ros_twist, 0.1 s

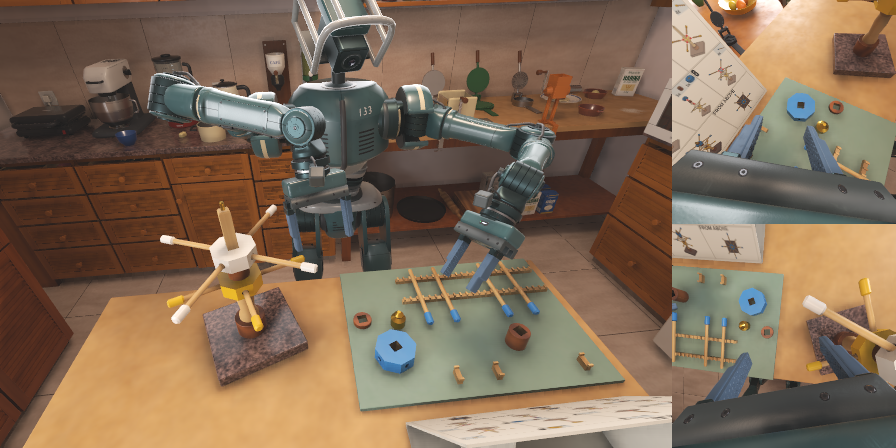R 501 -76 259, 27 11 -96, 33 -94 -1, 94. L 578 173 199, 39 -57 -72, -91 -34 -22, 58. Base. Camera 1040 -88 655, -82 6 -56, 9 100 -3

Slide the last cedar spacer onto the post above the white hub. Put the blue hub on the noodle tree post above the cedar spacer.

right_twist: {linear: {x: 0.090, y: 0.141, z: -0.177}, angular: {x: -0.06, y: -0.03, z: -0.73}}
right_gripper: {position: 0.094}
left_twist: {linear: {x: 0.004, y: 0.170, z: -0.099}, angular: {x: -0.24, y: 0.12, z: 0.32}}
left_gripper: {position: 0.058}
cmd_vel: {linear: {x: 0.000, y: 0.000}, angular: {z: 0.00}}
